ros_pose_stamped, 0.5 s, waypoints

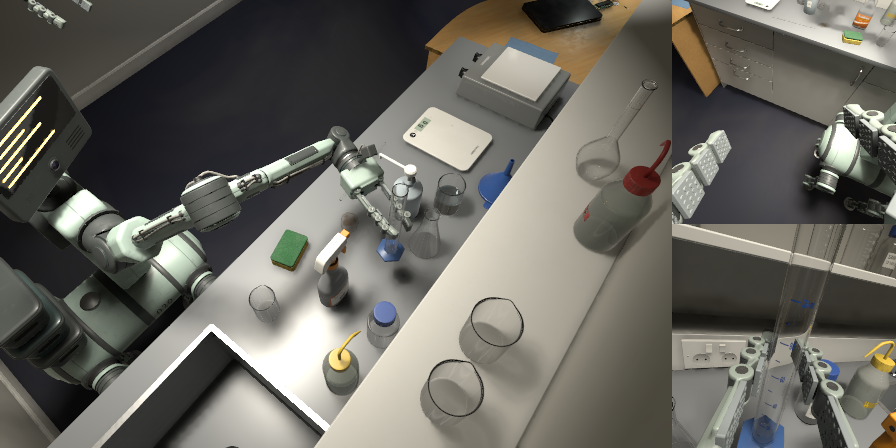R 458 -700 230, -34 -94 -10, -94 34 0, 28. L 431 313 333, 27 -75 -61, -83 -50 25, 116. Camera 25 -925 1010, 39 36 -85, 62 -78 -4
right_pose: {position: {x: 0.4576, y: -0.7002, z: 0.2301}, orientation: {x: 0.426, y: -0.608, z: 0.386, w: 0.547}}
right_gripper: {position: 0.0282}
left_pose: {position: {x: 0.4315, y: 0.3127, z: 0.3329}, orientation: {x: 0.807, y: -0.390, z: 0.319, w: 0.309}}
left_gripper: {position: 0.1160}

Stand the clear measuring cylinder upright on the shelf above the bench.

right_pose: {position: {x: 0.4505, y: -0.7670, z: 0.4116}, orientation: {x: 0.470, y: -0.574, z: 0.427, w: 0.518}}
right_gripper: {position: 0.0000}
left_pose: {position: {x: 0.4315, y: 0.3128, z: 0.3329}, orientation: {x: 0.806, y: -0.390, z: 0.319, w: 0.309}}
